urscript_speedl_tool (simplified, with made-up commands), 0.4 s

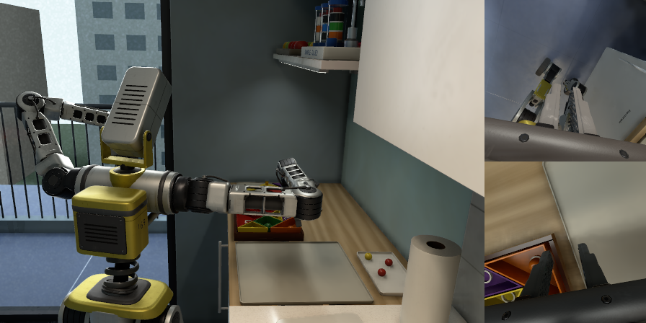R 218 605 1352, 24 97 0, -6 1 -100, 36. L -430 477 1423, 0 100 0, 97 0 24, 14. Base. Camera 697, 1 27 96, 100 -2 0

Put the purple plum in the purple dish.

right: speedl(in_tool([0.187, 0.143, 0.046, 0.03, 0.19, 0.02]), a=5)
right: rq_move(173)
left: speedl(in_tool([0.000, 0.000, 0.000, 0.00, 0.00, 0.00]), a=5)
left: rq_move(223)
set_base([0.000, 0.000, 0.000])
